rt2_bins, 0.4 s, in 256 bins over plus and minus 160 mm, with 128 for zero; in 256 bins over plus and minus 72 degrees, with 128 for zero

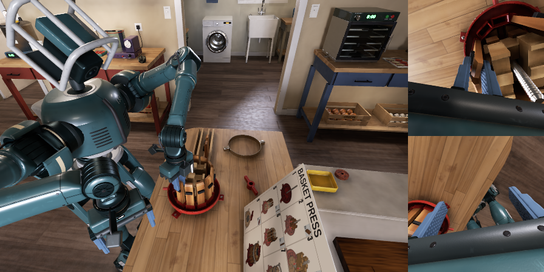R 385 -272 1003, 1 1 -100, -57 -82 -1, 106. L 398 -42 936, -1 -1 -100, 26 97 -1, 19. Base. Camera 665 -440 1504, -31 73 -61, 93 38 -2

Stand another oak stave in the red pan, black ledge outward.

0 128 128 128 128 128 128 10 128 128 138 128 128 128 212 128 128 128
